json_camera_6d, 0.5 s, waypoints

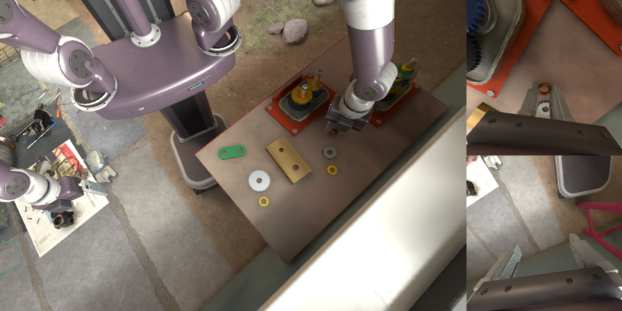R -436 127 621, 8 33 94, 91 -42 7, 94. L 307 -76 639, 8 34 94, 90 38 -22, 25. Base. Camera 1453, -8 -33 -94
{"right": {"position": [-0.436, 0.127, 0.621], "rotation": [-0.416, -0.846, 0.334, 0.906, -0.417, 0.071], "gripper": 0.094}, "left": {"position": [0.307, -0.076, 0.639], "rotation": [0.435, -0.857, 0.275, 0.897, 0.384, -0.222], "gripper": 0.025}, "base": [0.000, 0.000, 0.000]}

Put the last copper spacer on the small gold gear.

{"right": {"position": [-0.436, 0.127, 0.622], "rotation": [-0.416, -0.846, 0.335, 0.906, -0.417, 0.071], "gripper": 0.094}, "left": {"position": [0.252, -0.223, 0.559], "rotation": [0.485, -0.834, 0.263, 0.870, 0.432, -0.235], "gripper": 0.000}, "base": [0.000, 0.000, 0.000]}
